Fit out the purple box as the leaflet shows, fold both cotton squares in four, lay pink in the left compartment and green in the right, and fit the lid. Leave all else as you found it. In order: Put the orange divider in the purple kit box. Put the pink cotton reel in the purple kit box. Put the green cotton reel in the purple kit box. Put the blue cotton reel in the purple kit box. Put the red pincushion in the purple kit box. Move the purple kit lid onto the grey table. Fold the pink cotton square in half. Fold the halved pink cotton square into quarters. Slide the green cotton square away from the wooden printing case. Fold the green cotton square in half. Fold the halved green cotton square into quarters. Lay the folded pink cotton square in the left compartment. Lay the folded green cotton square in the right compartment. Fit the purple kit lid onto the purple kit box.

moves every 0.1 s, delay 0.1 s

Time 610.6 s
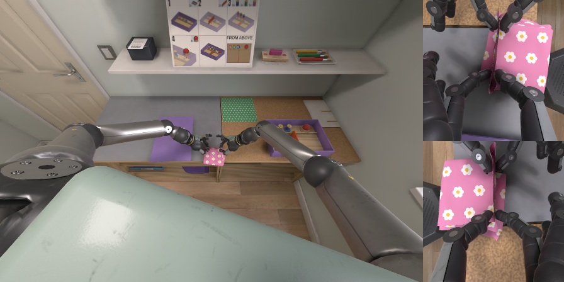C557 R511689357442581513500484599006t500488644i523588640m500511645r477589640e576597285 L491687359558581513500516401006t500512645i523412640m500489646r477412640e393592313 E519557

R500498505t500479500i500514489m500520501r500514489 L501499506i500487491r500486489
R501498506t500489500m500510500r500505495 L501499506
R501498507501500500500i500507494m500504500r500504496 L501498507501500500500i500496496
R500497509502500499500r500504496 L500497509502500501500i500496496r500496496
R501497510504500499500i500504496 L500497511504500501500r500496496
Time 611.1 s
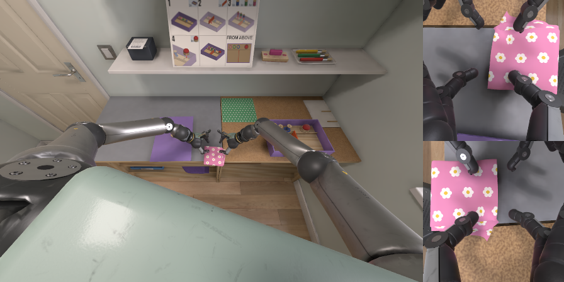C557 R511689362443581514500483599044t500468645i523601630m500530646r477598633e571595288 L491687363557581514500517401045t500532645i523402634m500469647r477401633e394592314 E519557

R500497511505500500500 L500497512505500500500i500498498
R500496512505500500500r500502498 L500496513505500500500
R500493513506500500500r500502498 L500494514506500500500
R500489513508500500500 L501490514508500500500
R501484512510500500500r500506495 L501485513510500500500r500496496
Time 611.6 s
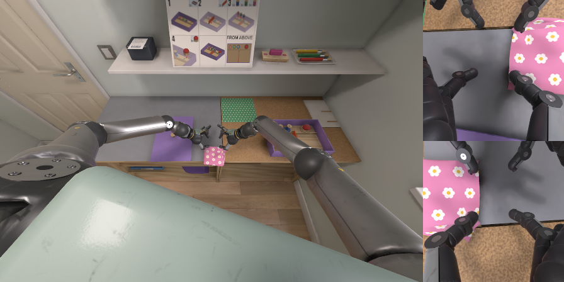C557 R511687369443579521499474597044t500468645i523603629m500530647r477597634e569594289 L491685371557579521500526403045t500532645i523404635m500469647r477401633e395592314 E519557

R501479508511500501500 L501479509511500500500e492492500
R501477503511500501500r500506494 L500477503510500500500
R500485500r500503498 L500484500506500500500r500496496
R500494499
L500499500501500500500
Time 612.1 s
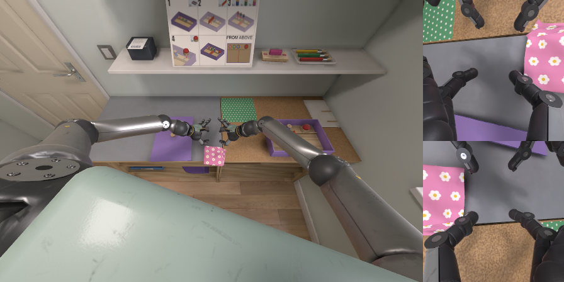C557 R511678373443575533499460591044t500468645i523603629m500530647r477602630e580596285 L491676375557575533500540408045t500532645i523404635m500469647r477402633e390589314 E519557

hold
R501499499501500500500 L501499499r500496496
R501498498
hold
hold
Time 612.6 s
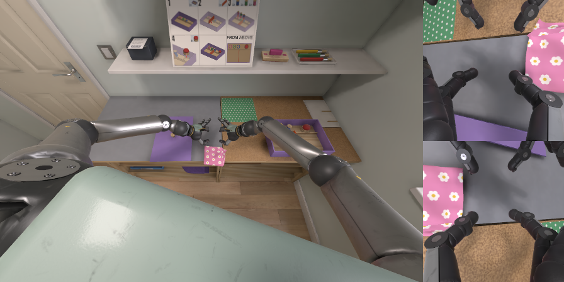C557 R511678373443575533499459591044t500468645i523603629m500530647r477602629e580596284 L491676375557575533500541409045t500532645i523404635m500469647r477402633e390589313 E519557

Lr500496496
R507498496498501499500t500496500m500503500 L504499498499500501500t500503500m500497500
R520497491495504496500t500493500m500507500 L510497497497502504500t500507500m500494500
R532496486492506493500t500490500m500510500e519490498 L516496495495503506500t500510500m500490500
R541495482490507491500t500488500m500512500e521487499 L522495493493504508500t500512500m500489500r500496496
